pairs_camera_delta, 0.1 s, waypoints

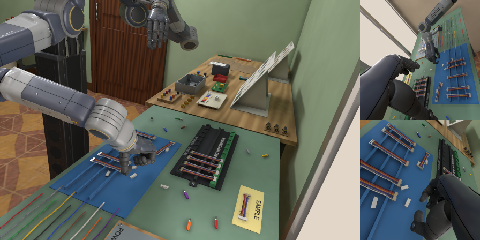R -128 138 702, -11 88 45, 48 -35 80, 8, tips 17 31 106, 18 64 108, 6 43 74, -10 40 66, -22 39 60. L -102 -267 909, -11 98 19, -9 -20 97, 96, tips 15 12 123, 21 -106 124, 4 -106 125, -13 -107 122, -28 -104 102. Base. Camera 490, 12 -89 -44

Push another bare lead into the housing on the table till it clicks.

R: position x=-46 y=-16 z=+20 rotation rx=+0.1 ry=-1.0 rz=+0.0 grip=+1 thumb thumb_x=+0 thumb_y=+0 thumb_z=+0 index index_x=+0 index_y=+0 index_z=+0 middle middle_x=+0 middle_y=+0 middle_z=-1 ring ring_x=+0 ring_y=+0 ring_z=-1 little little_x=+0 little_y=+0 little_z=+0 | L: position x=+0 y=+0 z=+0 | base forward=+0 left=+0 turn_left=+0.1
